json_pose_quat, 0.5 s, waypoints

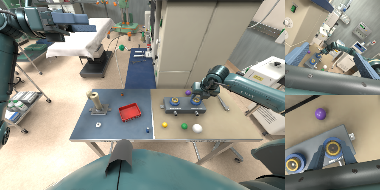R 475 -379 86, 30 -13 -94, -33 -94 2, 39. L 501 90 448, 6 -100 -7, -92 -9 39, 110. Base. Head -9 46. Camera 109 -12 536, 69 -10 -72, -15 -99 0
{"right": {"position": [0.475, -0.379, 0.086], "rotation": [0.038, 0.972, -0.164, 0.162], "gripper": 0.039}, "left": {"position": [0.501, 0.090, 0.448], "rotation": [0.557, 0.623, -0.383, 0.393], "gripper": 0.110}, "base": [0.000, 0.000, 0.000], "head": [-0.149, 0.803]}

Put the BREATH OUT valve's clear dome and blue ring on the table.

{"right": {"position": [0.474, -0.380, 0.116], "gripper": 0.035}}
